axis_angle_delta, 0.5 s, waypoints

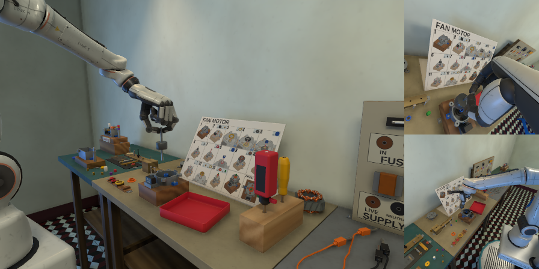R 579 -5 218, 5 -6 -100, 54 -84 8, 0, tips 25 54 154, 26 78 156, 9 64 89, -14 60 80, -31 59 73. Base. Camera -56 -627 366, 81 56 -17, 57 -82 -1

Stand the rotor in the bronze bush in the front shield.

position: -2.8 -4.5 -2.1; rotation: -0.81 0.42 -0.40 0.6; thumb: 0.1 0.8 -0.3; index: 0.1 -0.8 -0.4; middle: 0.0 0.0 0.0; ring: 0.0 0.0 0.0; little: 0.1 0.0 0.0
base: 0.0 0.0 0.0
